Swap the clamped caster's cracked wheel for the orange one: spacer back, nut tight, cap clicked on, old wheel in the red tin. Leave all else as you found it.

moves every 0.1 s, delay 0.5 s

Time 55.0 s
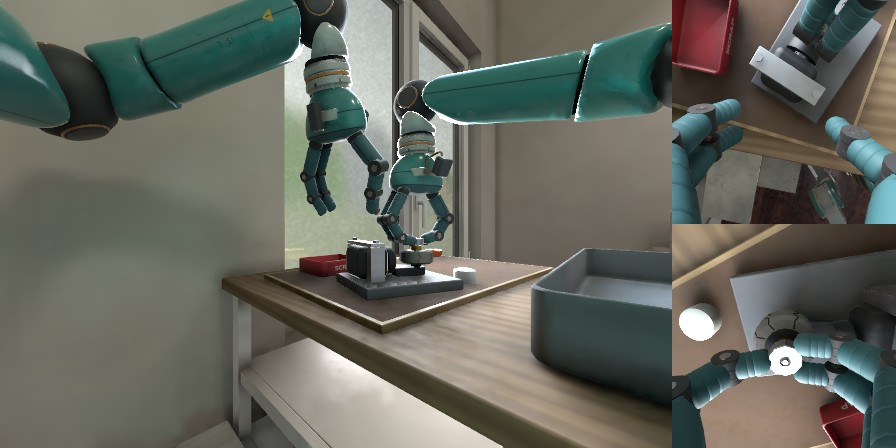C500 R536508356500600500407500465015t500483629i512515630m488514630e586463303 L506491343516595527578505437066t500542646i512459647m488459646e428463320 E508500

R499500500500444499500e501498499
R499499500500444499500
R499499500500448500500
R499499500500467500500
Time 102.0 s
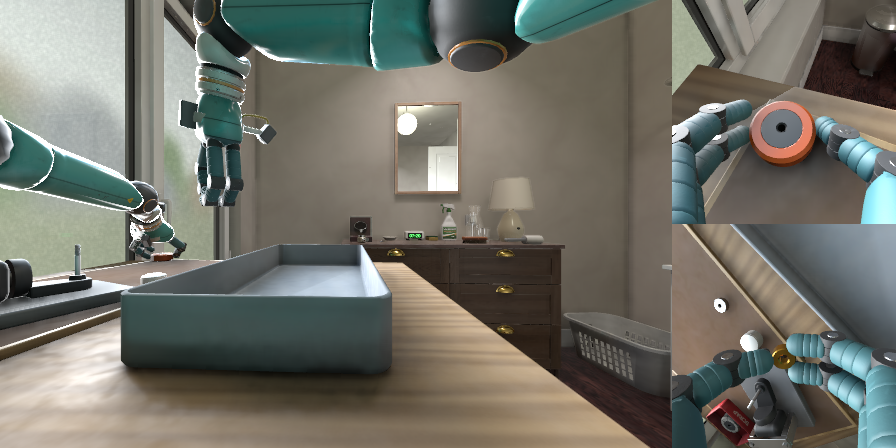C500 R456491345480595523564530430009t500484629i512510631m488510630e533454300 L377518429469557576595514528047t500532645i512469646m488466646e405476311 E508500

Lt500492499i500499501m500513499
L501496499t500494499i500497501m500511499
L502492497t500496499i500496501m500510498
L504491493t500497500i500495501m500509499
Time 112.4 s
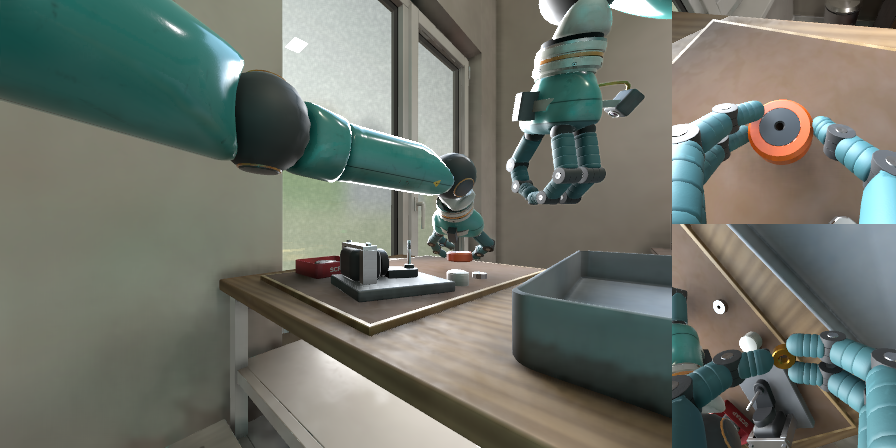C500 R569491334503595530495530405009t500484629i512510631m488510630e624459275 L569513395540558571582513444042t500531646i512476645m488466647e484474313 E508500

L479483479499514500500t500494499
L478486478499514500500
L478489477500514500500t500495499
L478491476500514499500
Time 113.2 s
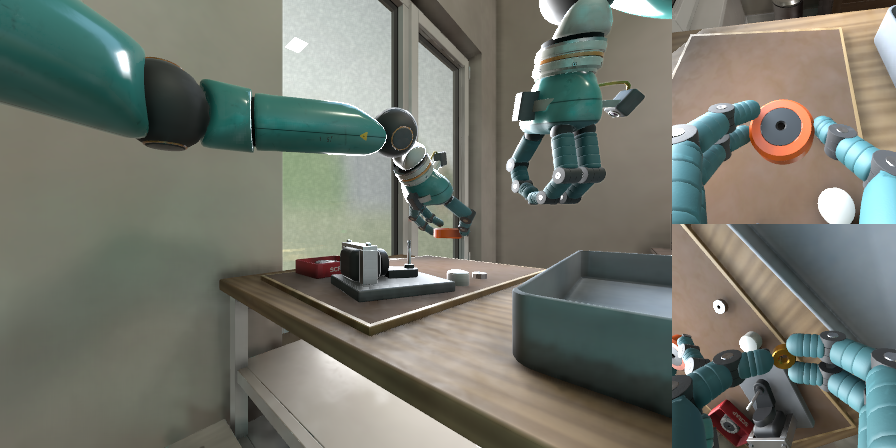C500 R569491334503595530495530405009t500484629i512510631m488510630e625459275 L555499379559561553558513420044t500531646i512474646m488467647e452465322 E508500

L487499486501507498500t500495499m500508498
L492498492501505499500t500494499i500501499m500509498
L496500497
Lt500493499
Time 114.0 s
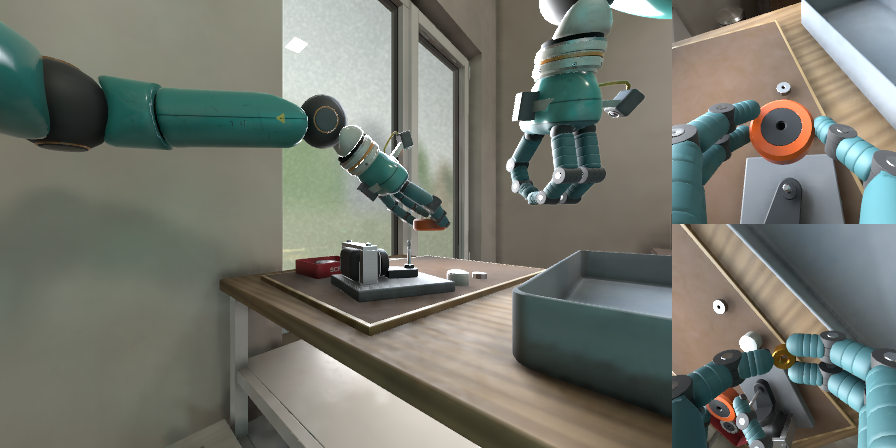C500 R569491334503595530495530405009t500484629i512510631m488510630e625459275 L540496362575557533530514406044t500532646i512474646m488467647e426466320 E508500

L485501496t500495499i500499500m500509499
L481502494
L483504495m500510498
L489506496t500494499i500501500
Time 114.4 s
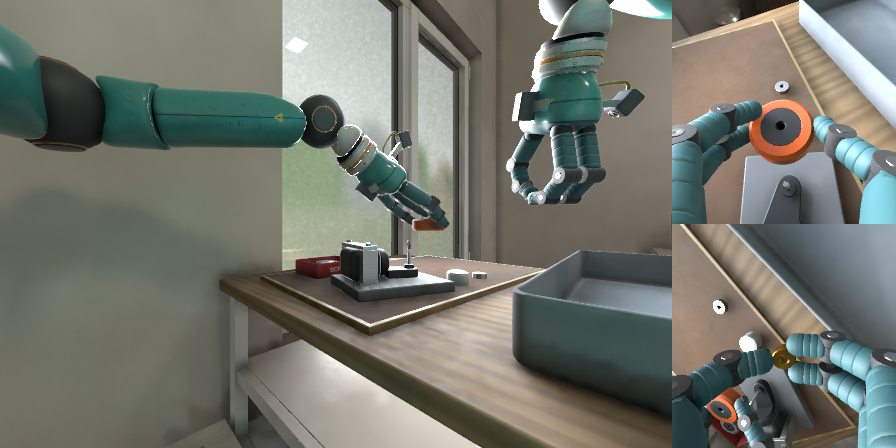C500 R569491334503595530495530405009t500484629i512510631m488510630e625459275 L540496361575557532530514406043t500531646i512475646m488467647e425466320 E508500

L495507498t500493499
Lm500510498
L499501500
Lt500494499m500509499
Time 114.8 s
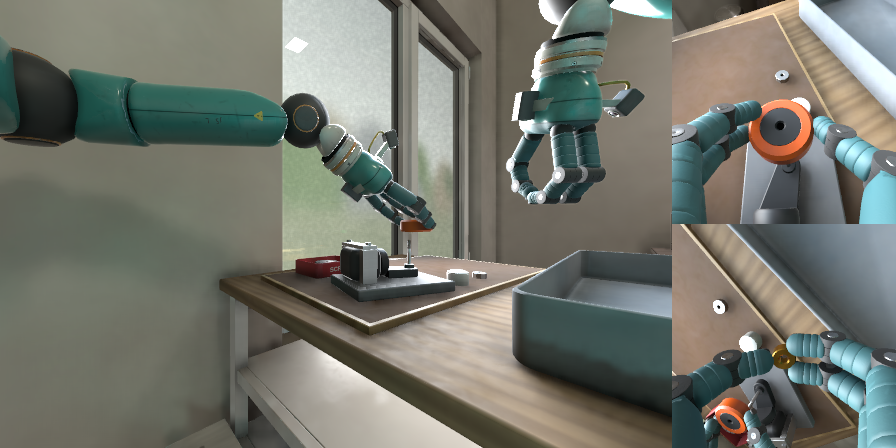C500 R569491334503595530495530405009t500484629i512510631m488510630e625459275 L533496359575557532530514406043t500531646i512475646m488467647e420465318 E508500

Lt500495499i500499500m500508499
L501501499t500496499i500498500m500507499
L501503499m500507499
L500505499
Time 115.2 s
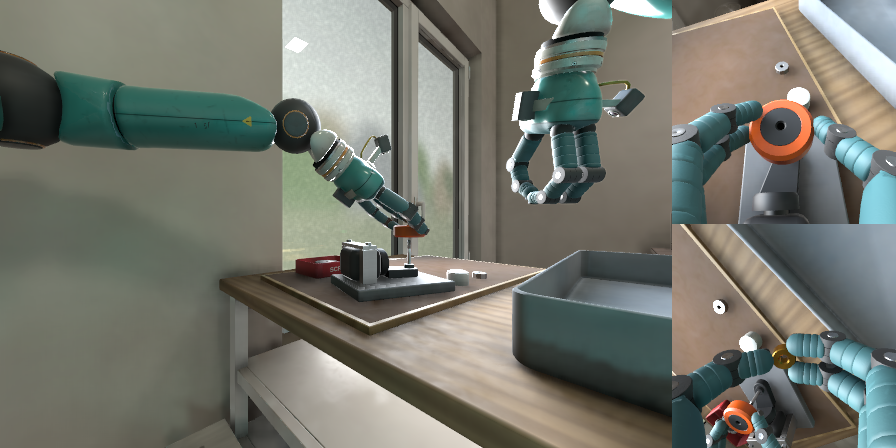C500 R569491334503595530495530405009t500484629i512510631m488510630e625459275 L531498359575557532530514406043t500531646i512475646m488467647e417466317 E508500

L500505500t500493499i500501500m500509498
L500505500t500491498i500503500m500511498
L500506500m500512498
L500506500m500510498
L500506500t500494499i500499500m500509498
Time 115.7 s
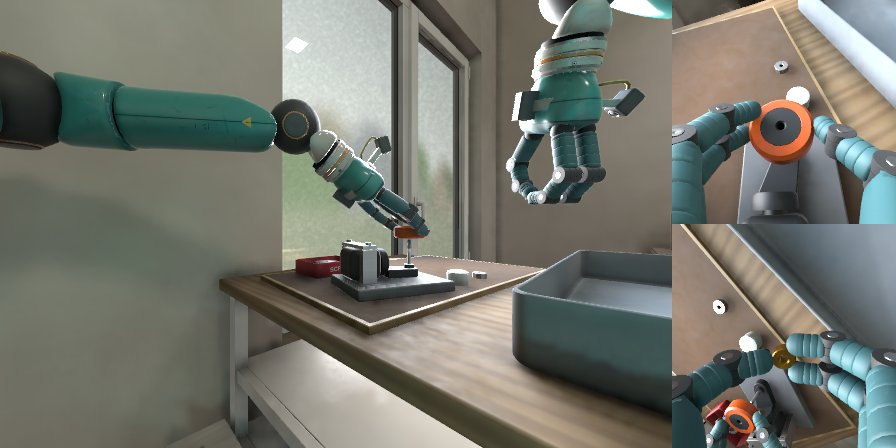C500 R569491334503595530495530405009t500484629i512510631m488510630e625459275 L531499358575557532530514406044t500531646i512474646m488467647e416467317 E508500

L500505500t500496499i500498500m500508498
L500505500t500497500i500497501m500507499
L500505500
L500506500t500494499i500499500m500509499
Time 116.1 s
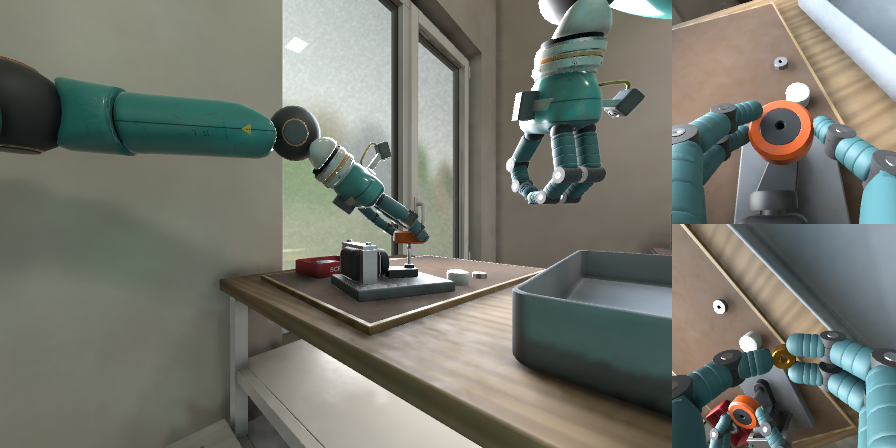C500 R569491334503595530495530405009t500484629i512510631m488510630e625459275 L531502358575557532530514406042t500531646i512476646m488467647e416468317 E508500

L501506500i500501500
L501506500t500494499m500508499
L500505500t500495499i500500499
L500506500t500496499i500499500m500507499
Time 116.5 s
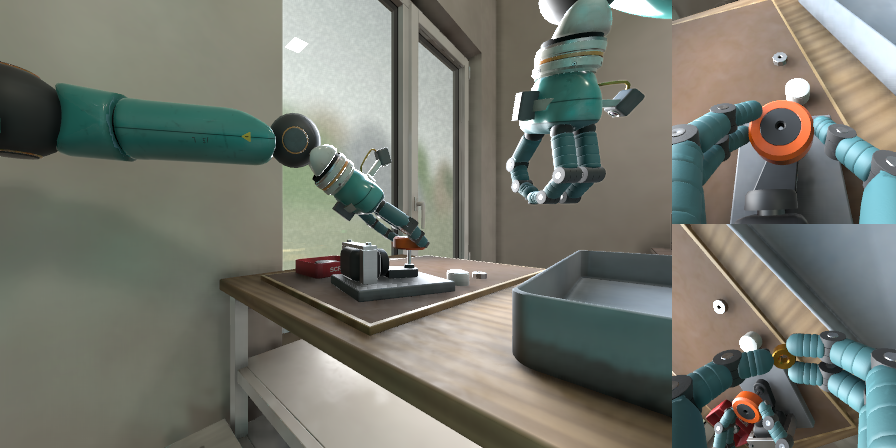C500 R569491334503595530495530405009t500484629i512510631m488510630e625459275 L531504358575557532530514406043t500531646i512475646m488467647e416469317 E508500

L501505500t500497499i500498500
L501505500t500496499i500499500
L500506500t500494499i500501500m500510499
L500507500t500490498i500504499m500512498
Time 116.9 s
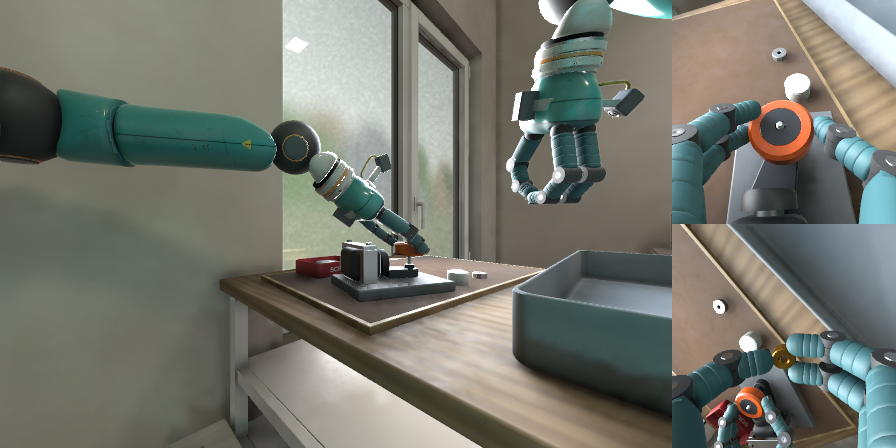C500 R569491334503595530495530405009t500484629i512510631m488510630e625459276 L531506358575558532530514406043t500531646i512474646m488467647e416470317 E508500

L501505500t500489498i500505499m500513498
Lt500490498i500503499m500512498
Lt500493498i500499500m500510498
Lt500495499i500497501m500509499
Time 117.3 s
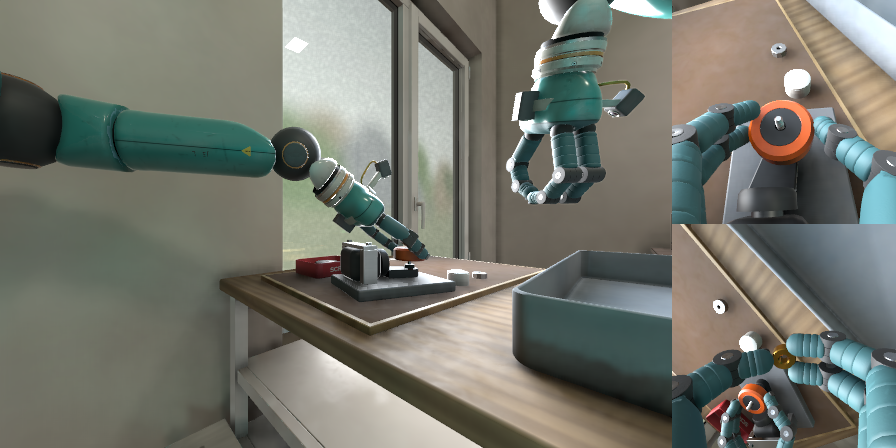C500 R569491334503595530495530405009t500484629i512510631m488510630e625459276 L531508358575557532530514406044t500531646i512473646m488467647e417472317 E508500

Lt500497500i500496501m500508499
Lt500498500i500499500m500504499
Lt500499500i500502499m500501500
Lt500501500i500501499m500499500
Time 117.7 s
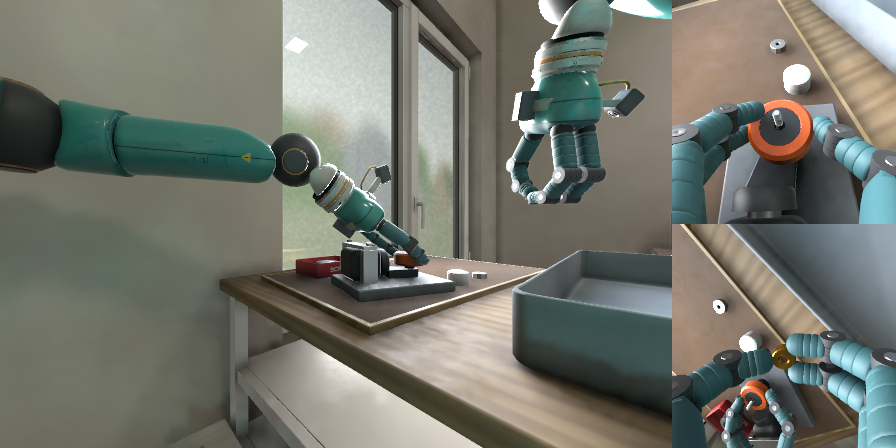C500 R569491334503595530495530405009t500484629i512510631m488510630e625459276 L531510358575557532530514406042t500530645i512477645m488466647e416473317 E508500

Lt500502500i500499500m500497500
Lt500504500i500496500m500496500
Lt500508500i500488501m500492500
Lt500508500i500487501
Li500489501m500498500
hold
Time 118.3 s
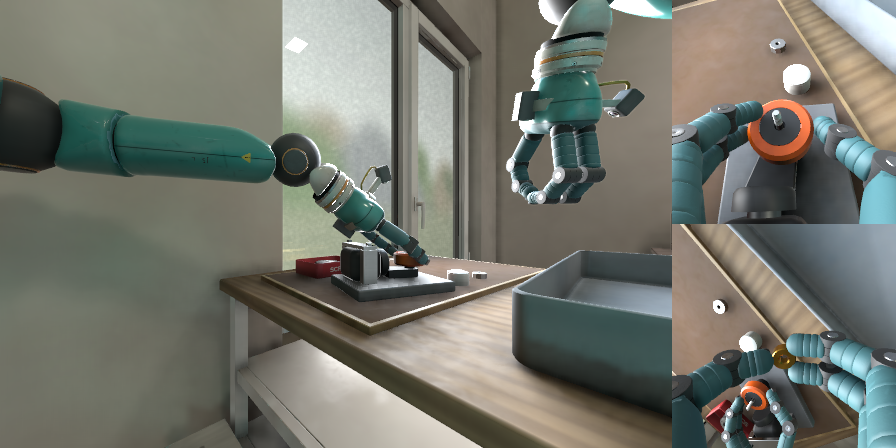C500 R569491334503595530495530405009t500484629i512510631m488510630e625459276 L531510358575558532530514406044t500532646i512476645m488465647e417473317 E508500

hold
hold
Li500499500
hold
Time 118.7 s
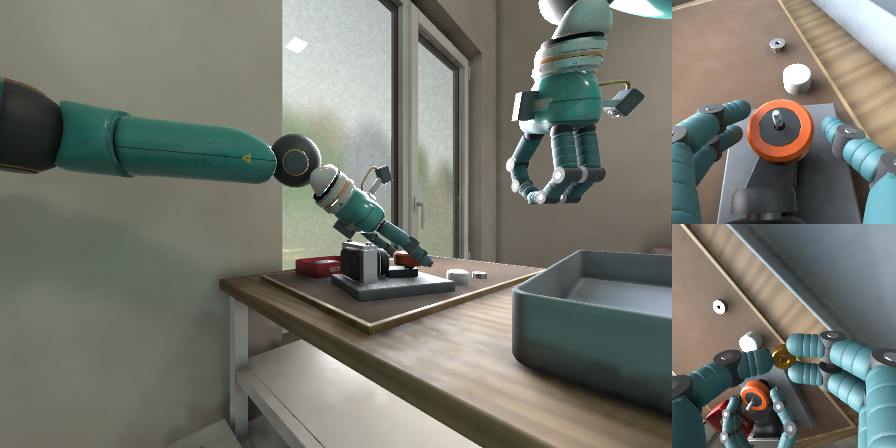C500 R569491334503595530495530405009t500484629i512510631m488510630e625459276 L531511358575558532530514405061t500539646i512465646m488458647e417473317 E508500

hold
L500495500
L500485500e500488500
L499477500499499502500
L499473499496497507500
R496501503499499500500 L495473499494495511500
R489502508497496499500 L490477498494494514500
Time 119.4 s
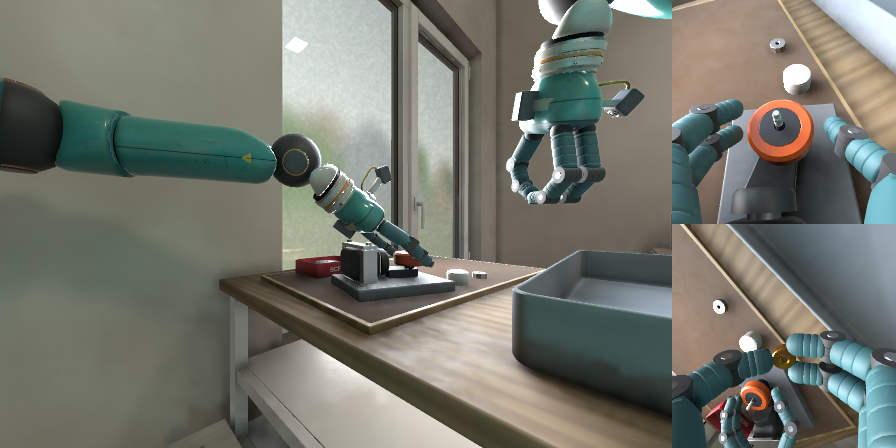C500 R569491334503595530495530405009t500484629i512510631m488510630e625459275 L531510358575558532530514405064t500541646i512460646m488459647e417473317 E508500

R480503514495493498500 L481484497494494515500
R472504519493491498500 L474490496494493515500
R465506524492490499500e464500533 L470494496494493514500
R462507526491488499500e460493531 L469495496495493514500
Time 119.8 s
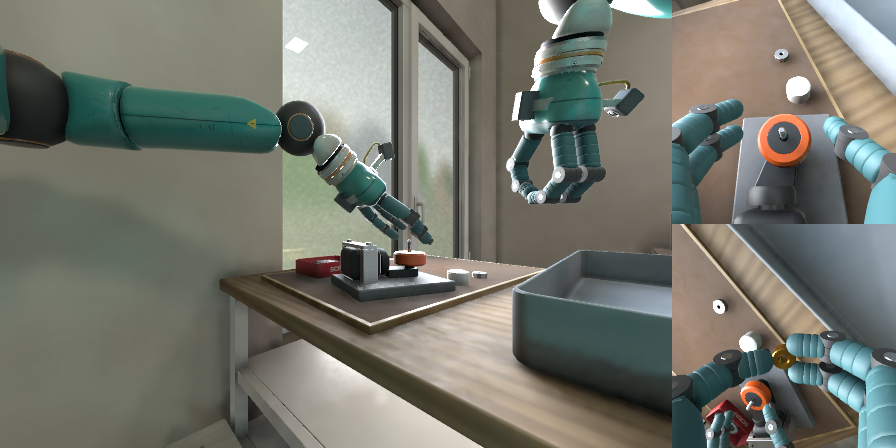C500 R568491334503595530495530405009t500484629i512510631m488510630e625459276 L531500358570563532532512406064t500541646i512460646m488459647e418466317 E508500

R461507527490487499500e456492529 L468495496495492515500
R460507528491487499500e449495528 L469496495495492515500e500483495
R462508526491487499500 L470496496496492515500
R468509522492489500500 L473495497497493513500
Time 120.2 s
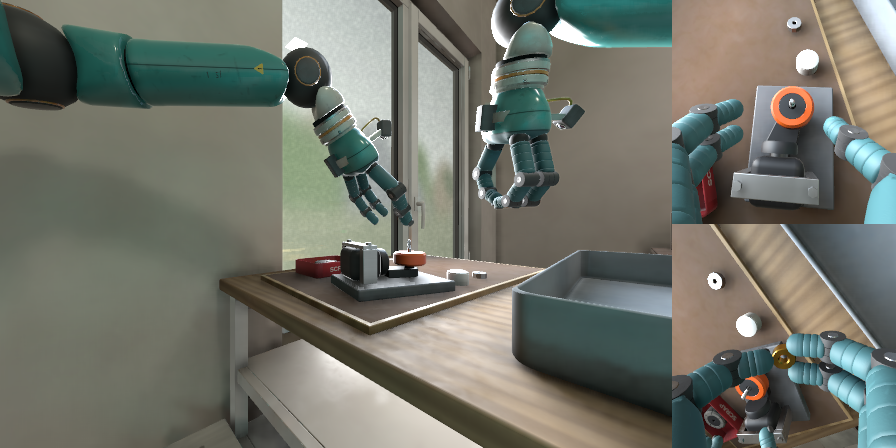C500 R559493341502598521506521402009t500484629i512510631m488510630e616460285 L521494356552579532539511409064t500541646i512460646m488459647e420455317 E508500

R478514515495492501500 L477498497497494511500
R488515509 L483497498499495508500
R496513504500499500500 L490499498499497506500
hold
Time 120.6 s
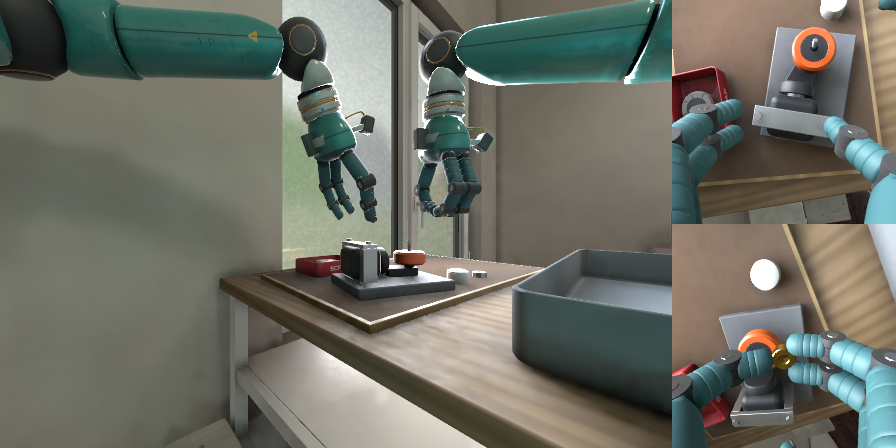C500 R541496352501600507525506403009t500484629i512510631m488510630e596458298 L507492354530591530547513413064t500541646i512460646m488459647e419449314 E508500

L500500500
hold
hold
R500501500
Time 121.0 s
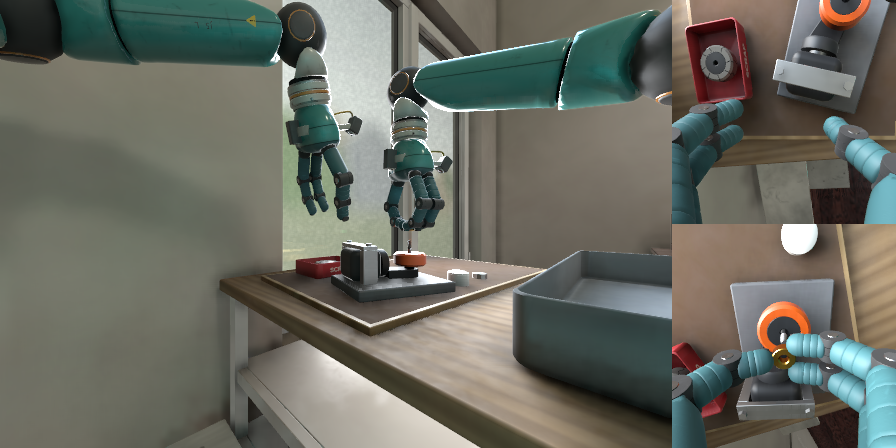C500 R533502358500600500535500406009t500484629i512510631m488510630e582460304 L498491353515595528552517416064t500541646i512460646m488459647e419444313 E508500

R501503500
R501505500
R501505500
R501505500
R500505500
R500505500
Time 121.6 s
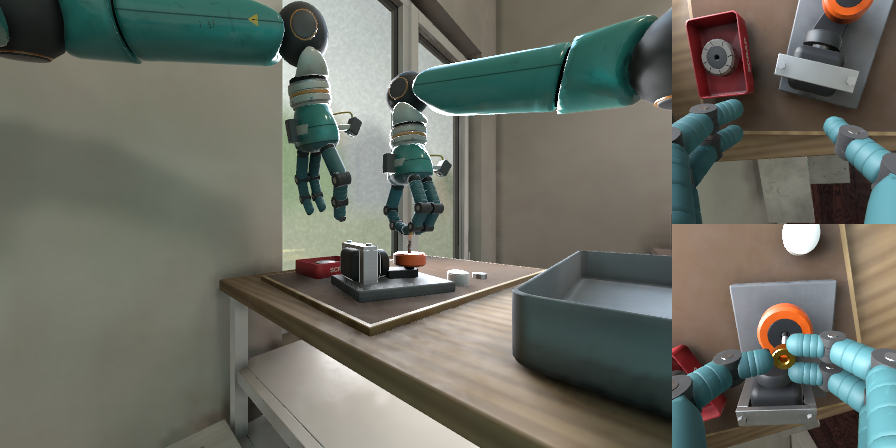C500 R533503358500600500535500406009t500484629i512510631m488510630e582461304 L497491353513595528552517416064t500541646i512460646m488459647e420444313 E508500

R500505499
R500505500
R500505500
R500505500
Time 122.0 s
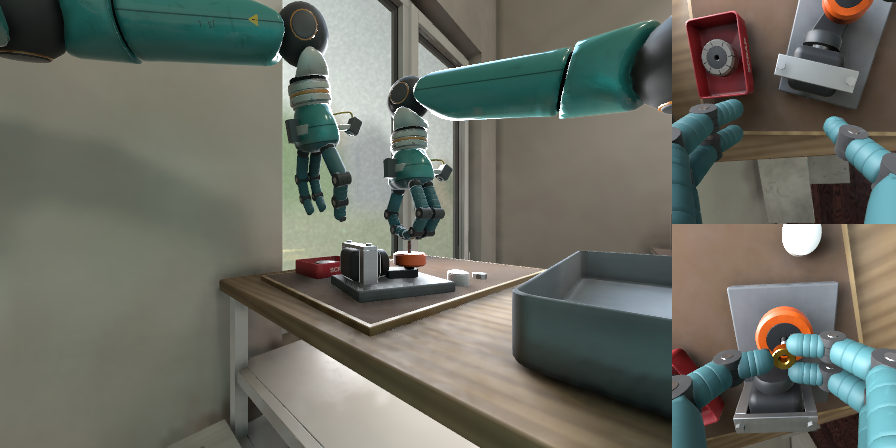C500 R533505358500600500535500406009t500484629i512510631m488510630e582462304 L497491353513595528552517416064t500541646i512460646m488459647e420444313 E508500

R500505500
R500505500
R500505500
R500504500
